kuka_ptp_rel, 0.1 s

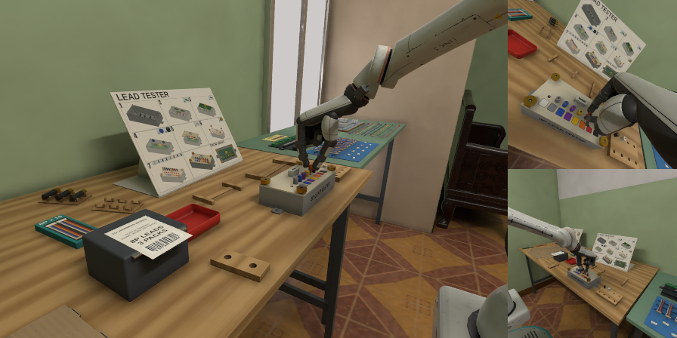R joints 39 -6 119 26 46 -73, 518 -232 91, 6 1 -100, 100 -4 6, 0, tips 21 52 176, 23 80 178, 10 64 89, -15 60 80, -31 59 72. Torso joints 319. Base. Camera 255 513 317, 49 -82 -31, -85 -52 2

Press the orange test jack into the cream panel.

PTP_REL {A1 0.04, A2 0.24, A3 0.00, A4 0.25, A5 -0.19, A6 -0.22}
GRIP(0.1)
